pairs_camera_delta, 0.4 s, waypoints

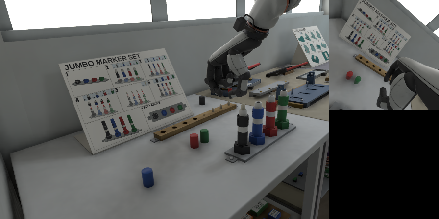R 187 -36 679, 10 95 30, -57 -19 80, 10, tips 24 44 154, 25 89 156, 9 62 105, -14 58 93, -31 56 84. Base. Camera 1167, -10 -94 -32

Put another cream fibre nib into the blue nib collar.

position x=-3 y=+13 z=+168 rotation rx=+0.9 ry=+0.0 rz=+0.4 grip=+1 thumb thumb_x=+0 thumb_y=+0 thumb_z=+0 index index_x=+0 index_y=+0 index_z=+0 middle middle_x=+0 middle_y=+0 middle_z=+0 ring ring_x=+0 ring_y=+0 ring_z=+0 little little_x=+0 little_y=+0 little_z=+0 | base forward=+0 left=+0 turn_left=+0.0
